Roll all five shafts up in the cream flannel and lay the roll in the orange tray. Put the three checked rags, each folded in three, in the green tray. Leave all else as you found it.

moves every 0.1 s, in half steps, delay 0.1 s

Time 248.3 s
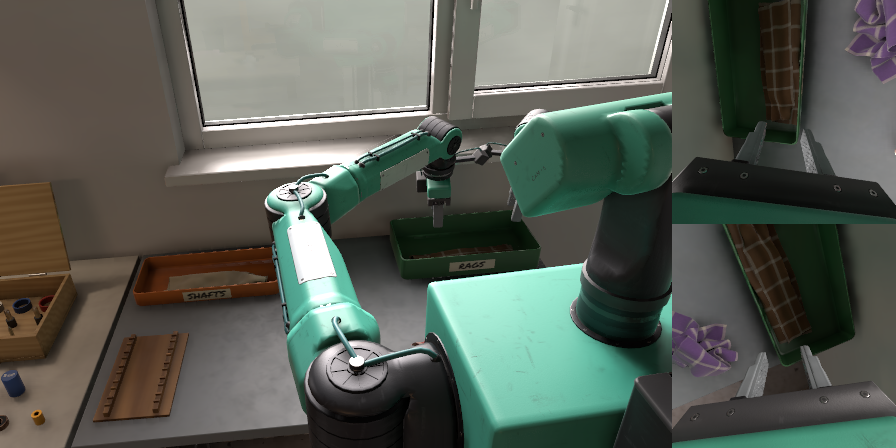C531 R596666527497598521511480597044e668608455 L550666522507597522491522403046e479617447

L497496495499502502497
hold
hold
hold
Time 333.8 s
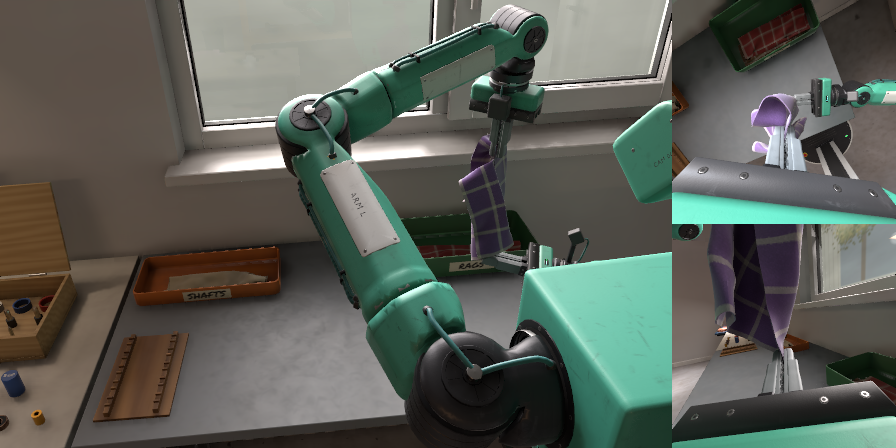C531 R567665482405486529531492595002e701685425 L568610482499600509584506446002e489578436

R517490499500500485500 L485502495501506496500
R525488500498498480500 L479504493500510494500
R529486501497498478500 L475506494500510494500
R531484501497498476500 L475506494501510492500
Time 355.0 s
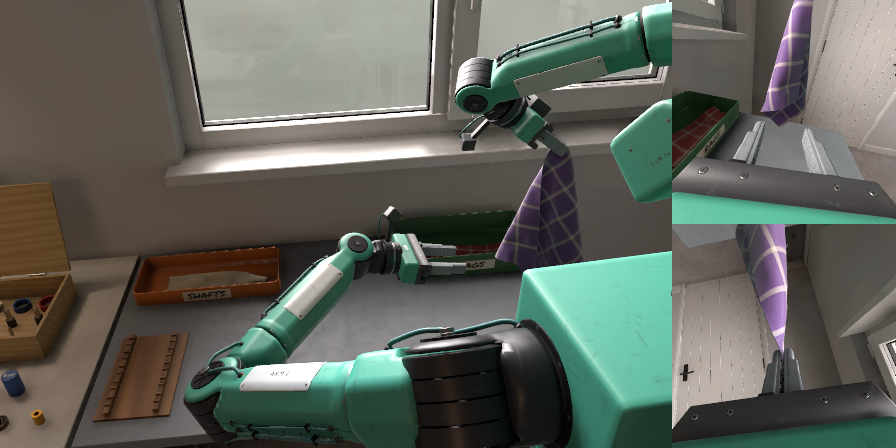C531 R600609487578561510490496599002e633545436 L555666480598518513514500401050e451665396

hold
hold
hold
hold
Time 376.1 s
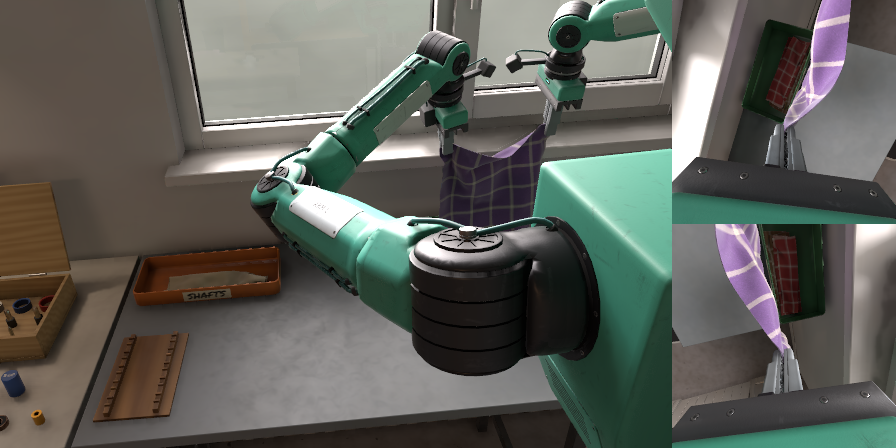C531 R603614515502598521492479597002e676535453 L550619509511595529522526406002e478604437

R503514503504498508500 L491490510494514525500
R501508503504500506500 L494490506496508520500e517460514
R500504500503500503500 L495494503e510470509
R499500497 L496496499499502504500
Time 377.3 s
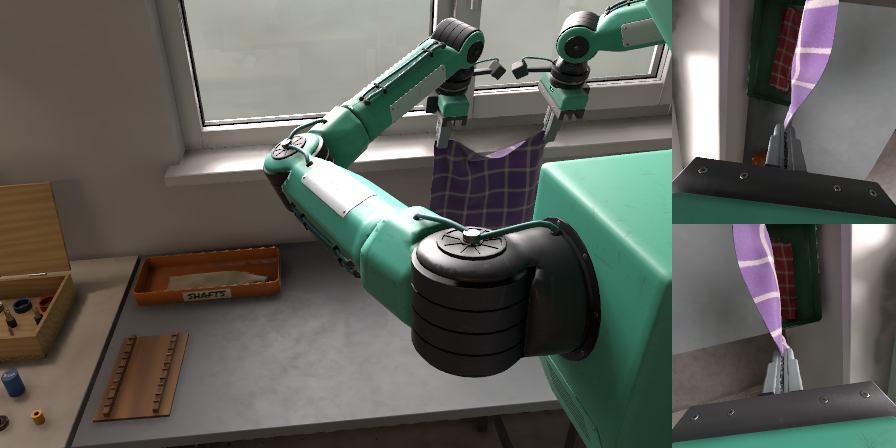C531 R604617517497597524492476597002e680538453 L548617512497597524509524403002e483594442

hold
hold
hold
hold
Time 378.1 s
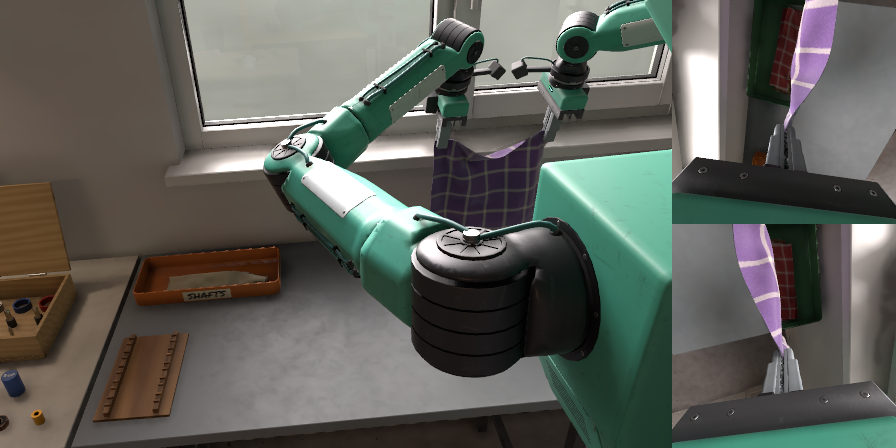C531 R603617517497597524492476597002e680538453 L548617512497597524509524403002e483594442

hold
hold
hold
hold
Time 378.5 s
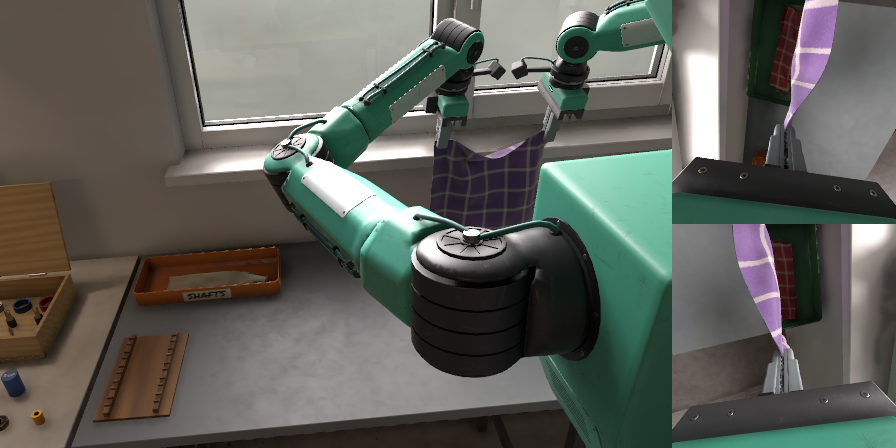C531 R603617517497597524492476597002e680538453 L548617512497597524509524403002e483594442

R500500506 L498500506
R501504517502500501500e487506508 L497502516502500501500
R502508528504500501500 L495508528504500501500
R502510534506500500500 L494510538506500500500
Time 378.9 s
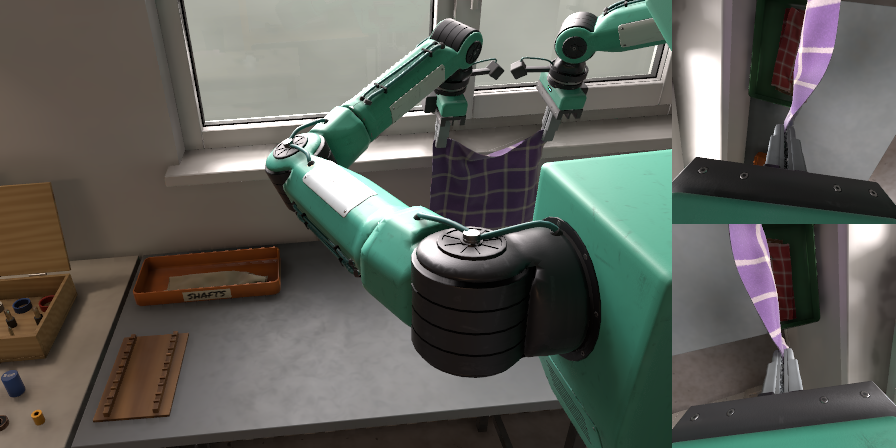C531 R604618519496597525492475596002e679539454 L548618514497597525509525404002e484594442

R500512540506500500500 L495512541506500500500
R499510542506500500500 L494512540506500502500
R498510539508500502500 L493510542508500502500
R498510539508500502500e479518514 L495510542508500501500
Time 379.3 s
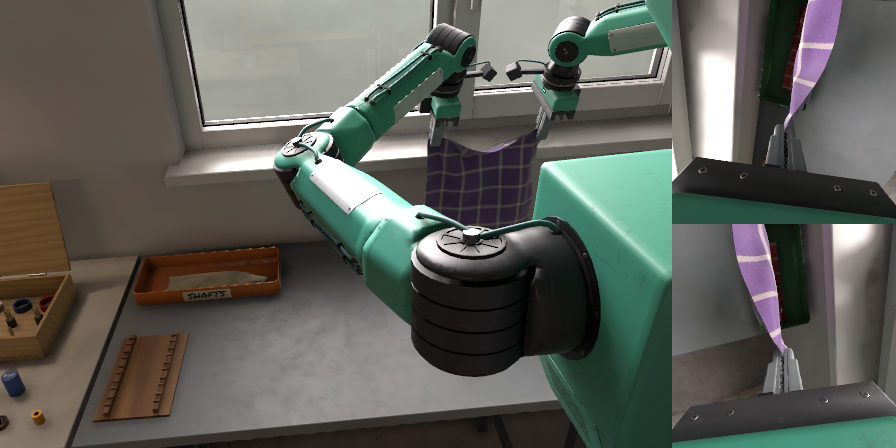C531 R604621529496596529492471595002e677542456 L546621524496596528509529405002e487595444

R497510543508500501500 L495510542508500501500
R495510542508500501500 L495510541508500501500
R494512538508500501500 L495510541508500501500
R495512534 L497512535506500502500
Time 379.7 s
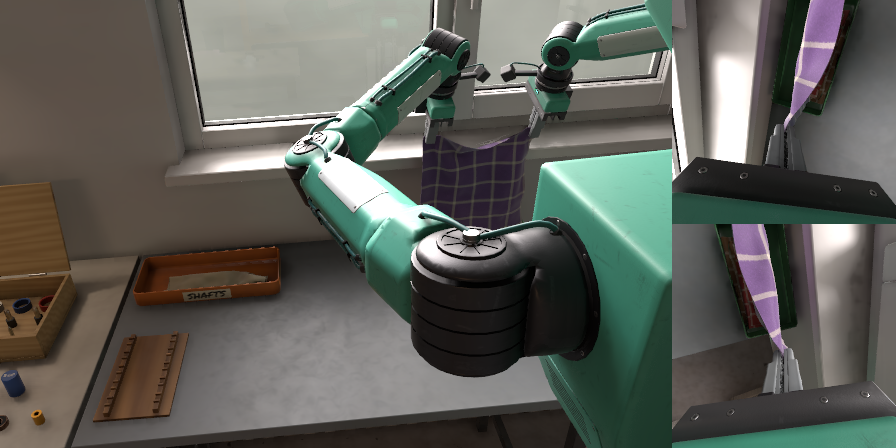C531 R603624538496594533492466594002e673546459 L546623534496594533509534406002e491595445

R495512528506500502500 L497512528506500502500
R497512522506500502500 L497512524
R498512518 L497514522504500499500
R497514516504500501500 L498514520504500499500
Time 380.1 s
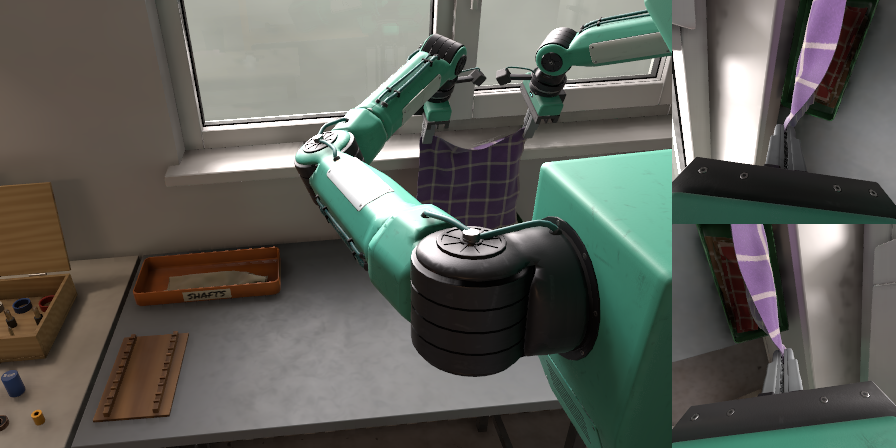C531 R603627545495593537492463593002e670550461 L545627541495593536508537407002e495595447

R497516516504500499500e489532513 L496516518504500501500
R498514512e494534513 L498514514
R500512506502500501500 L499512508
R501506504 L501506504502500501500
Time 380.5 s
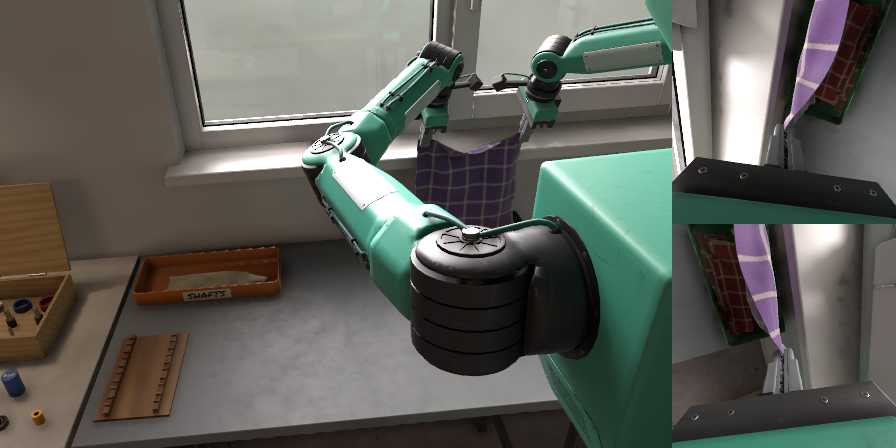C531 R602630548495592538492462592002e669555463 L545631545495592538508538408002e497596447

L500502500
hold
R499498496
hold
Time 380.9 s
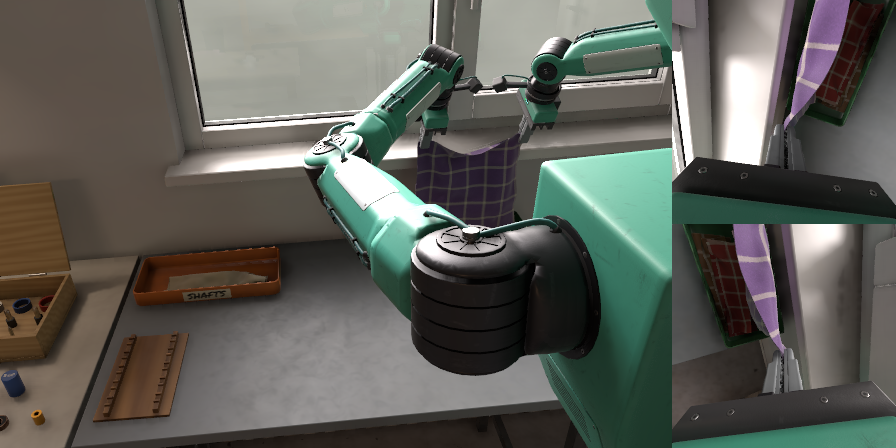C531 R602631549495592539492461592002e669556464 L545632546494592539508539408002e498597447

hold
hold
hold
hold
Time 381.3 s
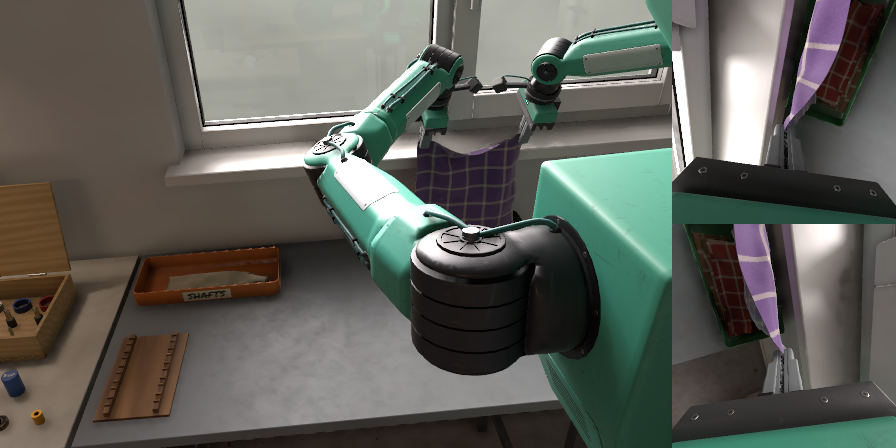C531 R602631549495592539492461592002e669556464 L545632546494592539508539408002e498597447

hold
hold
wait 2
R501500496 L499500496
R502504494 L499504496
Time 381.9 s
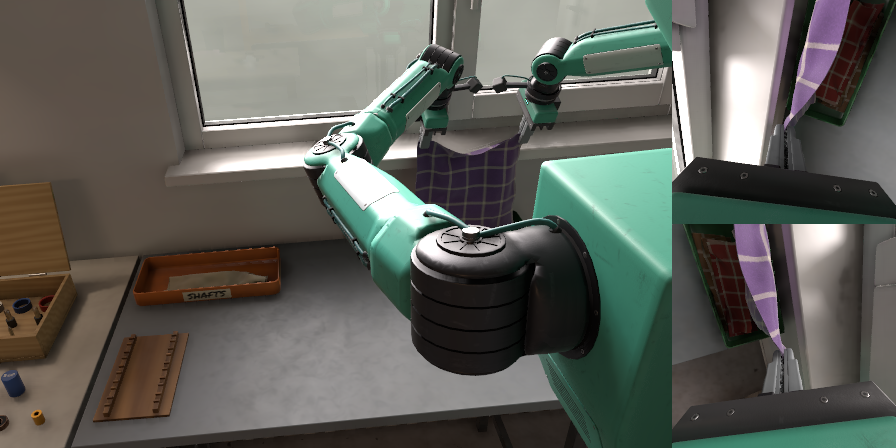C531 R602631549495592539492461592002e669556464 L545632546494592539508539408002e498597447

R502508492 L497508497
R503512490 L497512497
R505512491 L497512497
R503512490 L499512497
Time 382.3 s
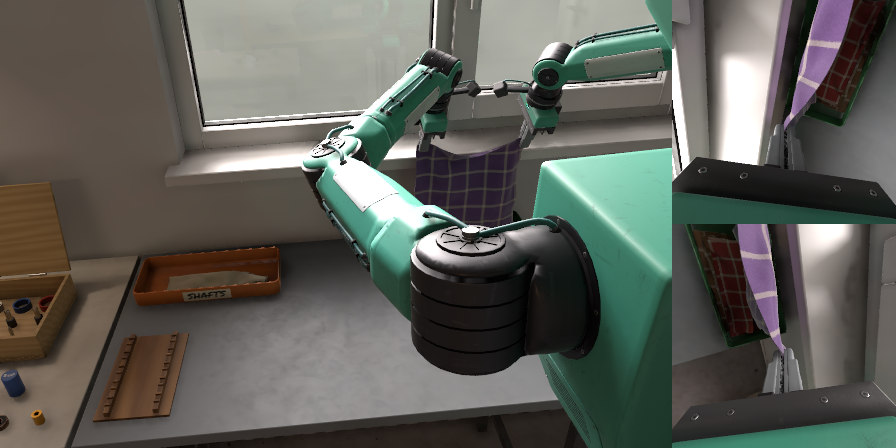C531 R603634548495592539492461592002e670557464 L544634546494592538508539408002e497598447

R503508490 L499510497
R502506492 L499506497
hold
hold
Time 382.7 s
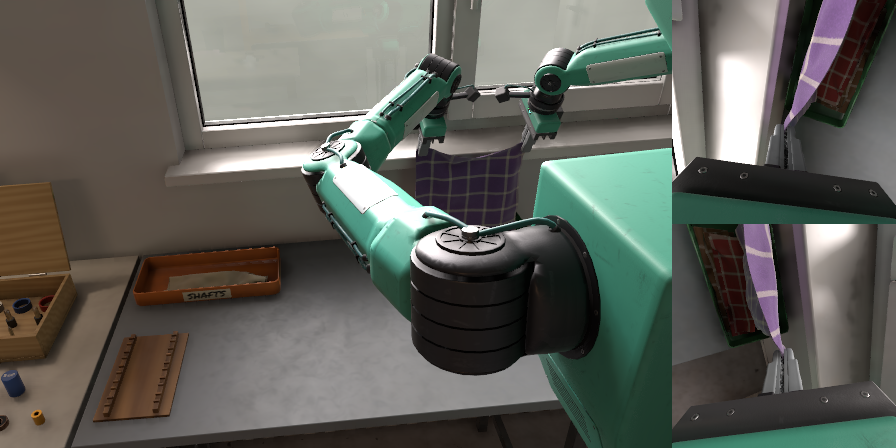C531 R603636547495592539492461592002e671557464 L544636546494592539508539408002e497599447

L499498496
hold
hold
hold
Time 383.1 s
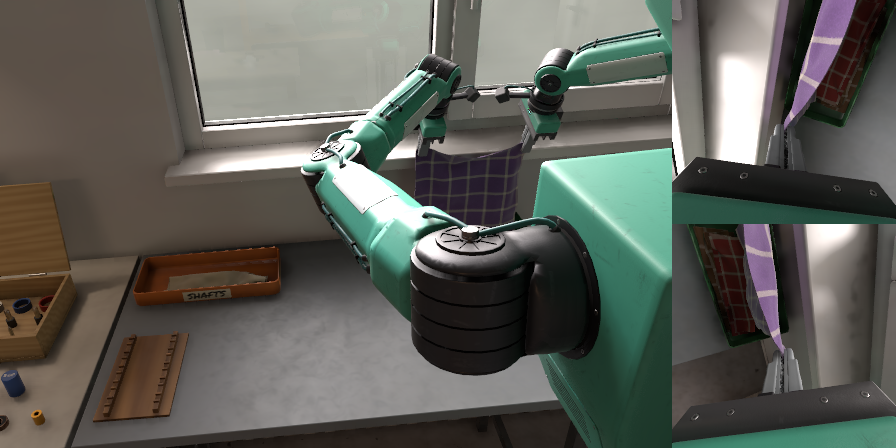C531 R603636547495592539492461592002e671557464 L544636546494592539508539408002e497600447

hold
hold
R499502497 L501502498
R499506497 L501506498
R499512496 L499510497
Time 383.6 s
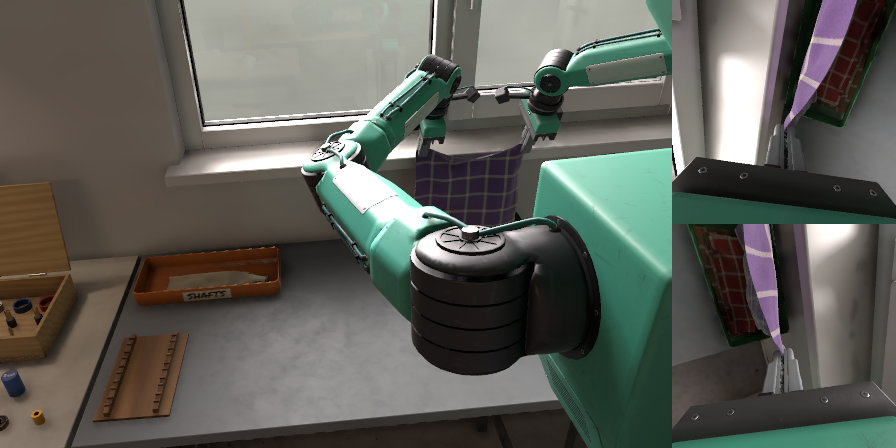C531 R603637547495592539492461592002e671558464 L544637546494592539508539408002e497600447

R501514496 L499512496
R501512496 L499512496
R499508496 L500510494
R501506490e493502502 L500508487
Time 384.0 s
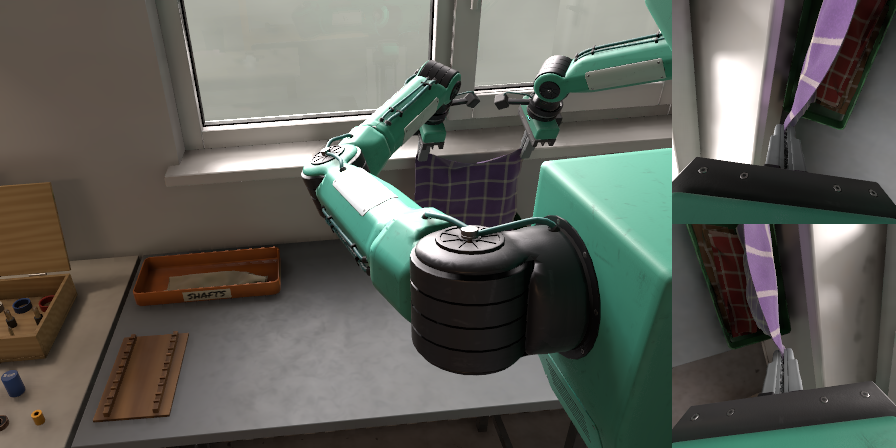C531 R603640546495592539492461592002e671559464 L544640546494592539508539408002e497601446

R501504484498500499500 L502506482
R501502477 L502504473498500499500
R502502473496500499500 L501502469496500499500e489500496
R504504474 L502502467496500499500
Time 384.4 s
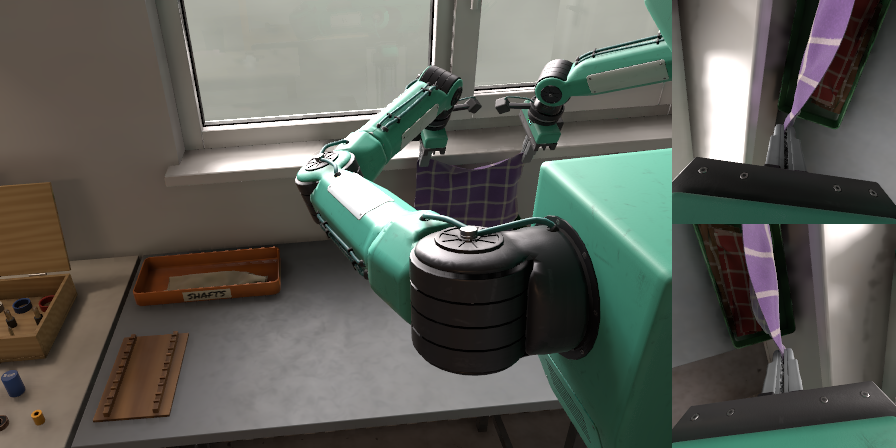C531 R604641543495593538492462592002e672558464 L544641541495592538508538408002e495603445

R503504476496500499500 L503504470496502499500
R502508475 L503508472496500499500
R501508477497500501500 L502510475496500499500
R502512480 L502512475
